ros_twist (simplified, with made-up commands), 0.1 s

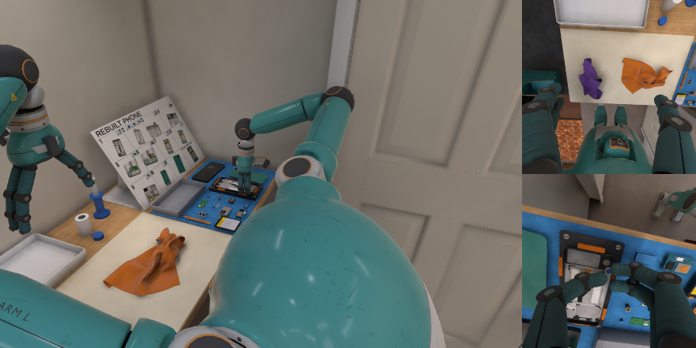R 336 -518 28, 0 0 -100, -26 96 0, 2, tips 0 -11 130, 12 10 131, -12 8 130. L 480 45 313, 0 0 -100, 0 -100 0, 126, tips 0 75 145, 12 -74 147, -12 -74 147. Base. Camera -37 379 664, 29 -81 -50, -94 -34 2

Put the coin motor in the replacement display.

right_twist: {linear: {x: -0.002, y: -0.004, z: -0.002}, angular: {x: 0.00, y: 0.00, z: 0.00}}
right_gripper: {position: 0.000}
right_thumb: {thumb_x: 0.000, thumb_y: 0.000, thumb_z: 0.000}
right_index: {index_x: 0.000, index_y: 0.000, index_z: 0.000}
right_middle: {middle_x: 0.000, middle_y: 0.000, middle_z: 0.000}
left_twist: {linear: {x: 0.000, y: 0.000, z: 0.000}, angular: {x: 0.00, y: 0.00, z: 0.00}}
left_gripper: {position: 0.126}
left_thumb: {thumb_x: 0.000, thumb_y: 0.000, thumb_z: 0.000}
left_index: {index_x: 0.000, index_y: 0.000, index_z: 0.000}
left_middle: {middle_x: 0.000, middle_y: 0.000, middle_z: 0.000}
cmd_vel: {linear: {x: 0.000, y: 0.000}, angular: {z: 0.00}}
